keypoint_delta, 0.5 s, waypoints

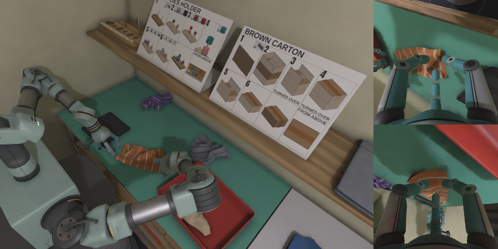R -55 988 679, -32 82 47, -75 9 -66, 30, tips 0 -23 146, 20 11 147, -20 11 147. L -312 988 760, 45 88 -16, -89 45 0, 30, tips 0 23 147, 20 -12 147, -20 -12 146. Base. Camera 1043, 4 71 70, 100 -6 0

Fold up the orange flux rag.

R510478493502499503495500497t500499500i501501500m499500500 L499472520483501477493508499t500499500i501500500m501500500 B500500500
